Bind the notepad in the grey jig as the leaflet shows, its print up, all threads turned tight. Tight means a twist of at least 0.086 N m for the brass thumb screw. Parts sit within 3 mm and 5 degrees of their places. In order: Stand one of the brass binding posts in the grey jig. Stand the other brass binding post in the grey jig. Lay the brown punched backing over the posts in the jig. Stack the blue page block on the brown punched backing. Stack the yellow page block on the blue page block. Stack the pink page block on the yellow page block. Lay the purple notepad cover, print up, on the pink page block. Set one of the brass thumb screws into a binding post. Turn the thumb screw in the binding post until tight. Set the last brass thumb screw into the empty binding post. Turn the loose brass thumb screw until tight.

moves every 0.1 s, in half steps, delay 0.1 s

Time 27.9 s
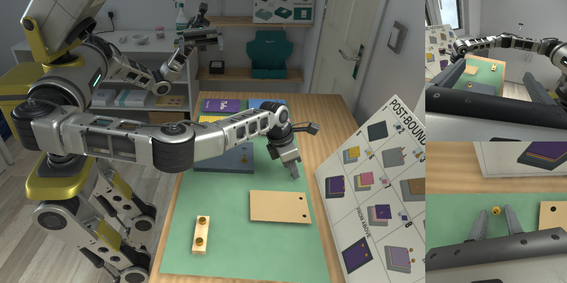C536 R552651418538592505513500401032e475593371 L485582482505507400400508495110e438635539

hold
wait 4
R500496500
R500488502
R497476504
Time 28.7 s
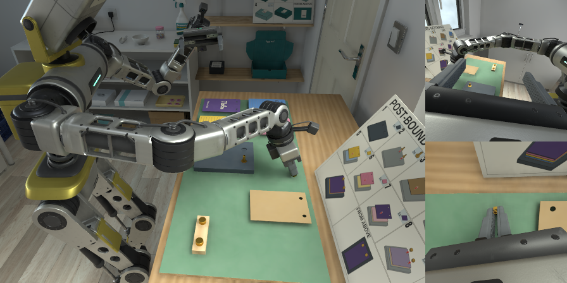C536 R552651418538592505513500401007e475593371 L485582482505507400400508495110e438635539

R491468506500496500500
R471472521500488500500
R450482539500482500500
R432492556500474500500
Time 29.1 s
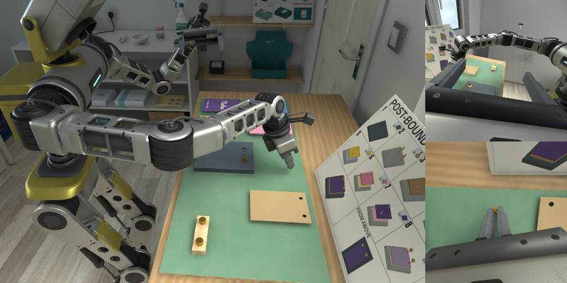C536 R548645421538592508519500402007e474590369 L485582482505507400400508495110e438635539

R418498565500468502500e495488485 Le502500500
R413500569500466502500
R413500569500468502500
R421502562500470500500
